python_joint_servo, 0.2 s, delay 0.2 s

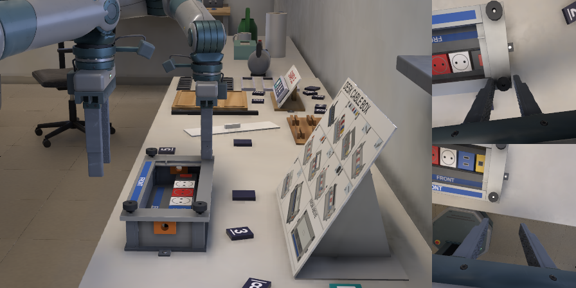R joints 108 68 -97 130 -78 93 61, 443 -342 177, 0 0 -100, 2 -100 0, 62. L joints 100 18 -105 93 -81 77 -105, 612 31 88, 0 0 -100, -4 100 0, 38. Torso joints 599. Base. Camera 672 -1435 533, -3 96 -28, 100 3 0
right.servo_j([1.891, 1.183, -1.688, 2.268, -1.364, 1.627, 1.059])
right.gripper.move(0.062)
left.servo_j([1.743, 0.309, -1.837, 1.630, -1.417, 1.349, -1.824])
left.gripper.move(0.038)
torso.move(0.599)
base.move(0.000, 0.000, 0.000)

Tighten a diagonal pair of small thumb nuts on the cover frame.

right.servo_j([1.811, 1.141, -1.649, 2.243, -1.403, 1.618, 0.140])
right.gripper.move(0.037)
left.servo_j([1.786, 0.299, -1.899, 1.637, -1.382, 1.291, -0.828])
